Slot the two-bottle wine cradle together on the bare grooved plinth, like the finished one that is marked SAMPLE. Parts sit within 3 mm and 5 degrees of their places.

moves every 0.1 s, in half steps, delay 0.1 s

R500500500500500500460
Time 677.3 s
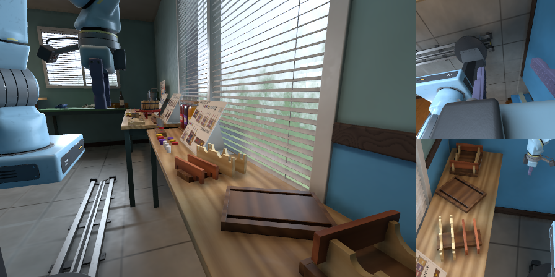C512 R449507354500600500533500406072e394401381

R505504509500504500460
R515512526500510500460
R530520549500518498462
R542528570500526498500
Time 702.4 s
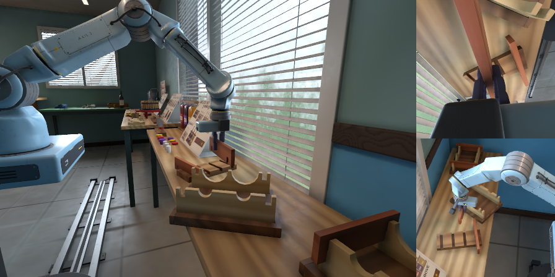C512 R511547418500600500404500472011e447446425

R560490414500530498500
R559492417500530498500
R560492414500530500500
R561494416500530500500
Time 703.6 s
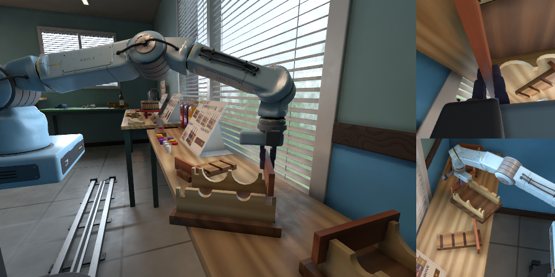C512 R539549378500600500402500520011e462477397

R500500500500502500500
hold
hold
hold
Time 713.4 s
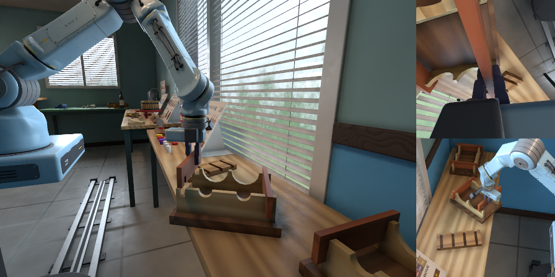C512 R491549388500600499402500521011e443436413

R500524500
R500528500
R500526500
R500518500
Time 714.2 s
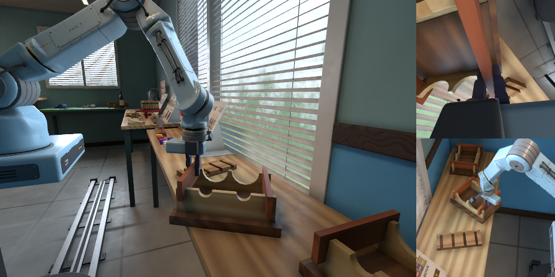C512 R491557387500600499402500521011e447441412

hold
hold
hold
R500508500
R500518500
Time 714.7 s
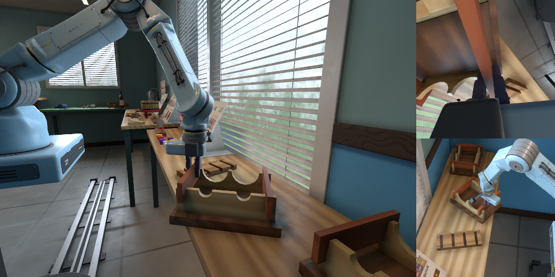C512 R491558387500600499402500521011e447442411

R500520500
R500514500
R500508500
hold
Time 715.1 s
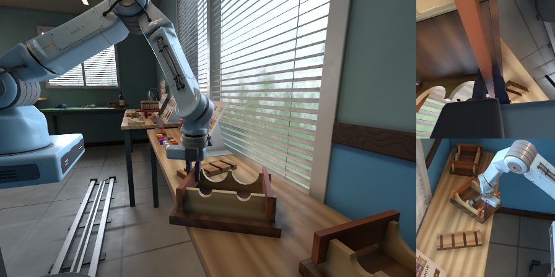C512 R491561387500600499402500521011e449444411

hold
R516506498
R536506496
R553506492
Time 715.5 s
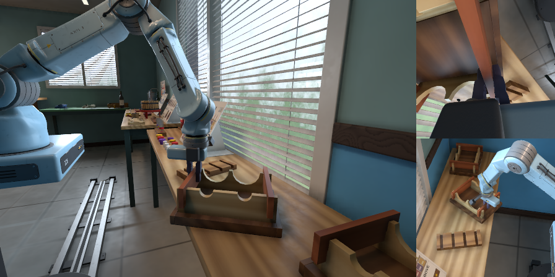C512 R492561387499600499402500521011e449445411

R557506491
R561506491500500498500
R561506491
R561506489
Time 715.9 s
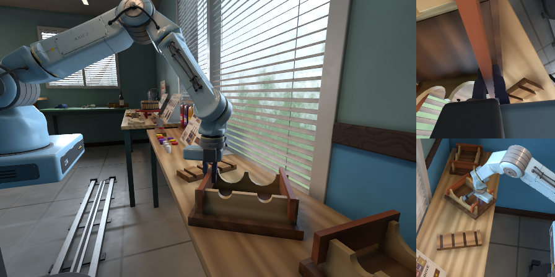C512 R504561386500600499402500521011e452451411

R561506491
R555506492
R545504493
R526504495
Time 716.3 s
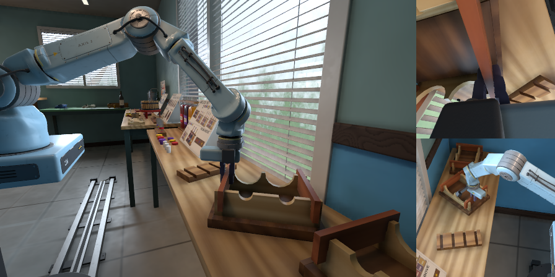C512 R515561384500600499402500521011e456459409

R508502499500500500517
R502502500
hold
hold
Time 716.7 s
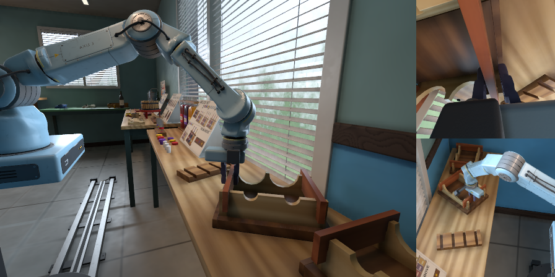C512 R517562383500600499402500521027e457461409

hold
hold
R504492500
R506482499
R504466500
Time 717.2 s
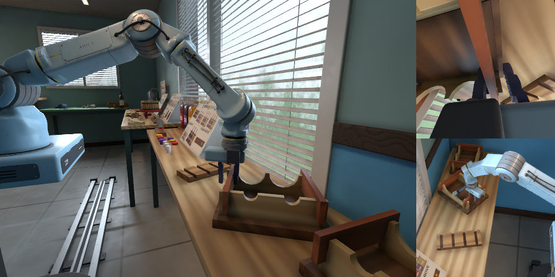C512 R517560383500600499402500521028e457460409

R498450500500500500537
R484430500
R466418502
R442430505
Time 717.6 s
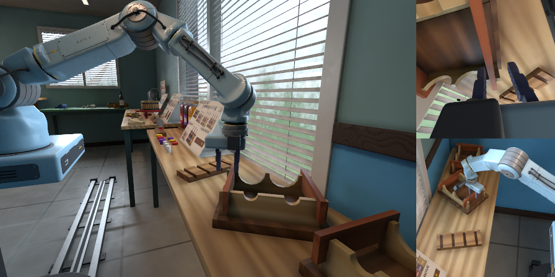C512 R516550383500600499402500521042e454453409

R426452507
R434470506
R456480503
R480492500
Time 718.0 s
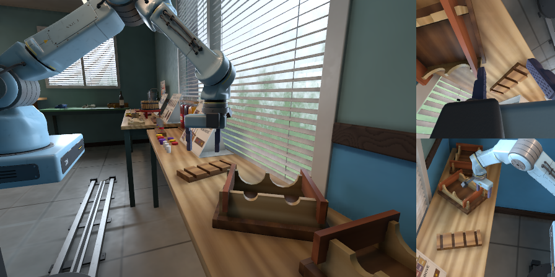C512 R502538385500600499402500521065e443436412

hold
hold
hold
hold
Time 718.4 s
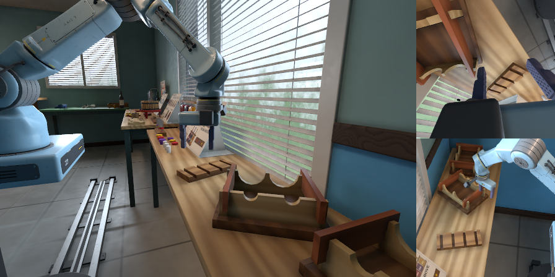C512 R500537385500600499402500521065e442435412

hold
hold
hold
hold
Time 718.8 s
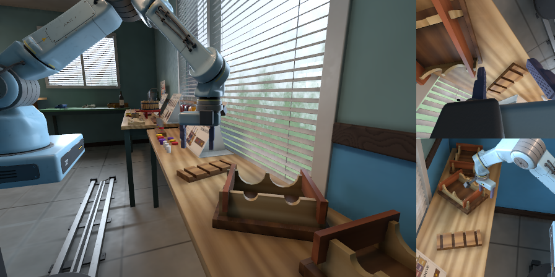C512 R500537385500600499402500521065e442435412

hold
hold
hold
hold
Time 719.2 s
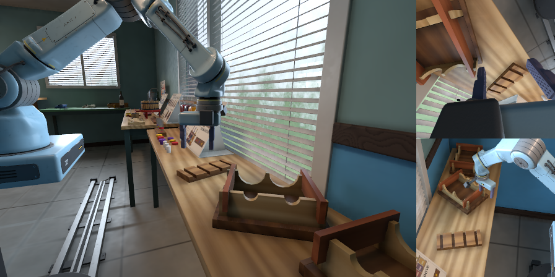C512 R500537385500600499402500521065e442435412

done
